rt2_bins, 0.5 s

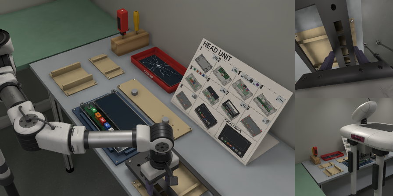R 500 -595 898, 0 0 -100, -100 0 0, 61. Base. Camera 99 -1079 1804, 45 61 -65, 81 -58 1

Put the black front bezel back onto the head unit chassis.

0 128 141 167 128 128 128 137 128 128 128
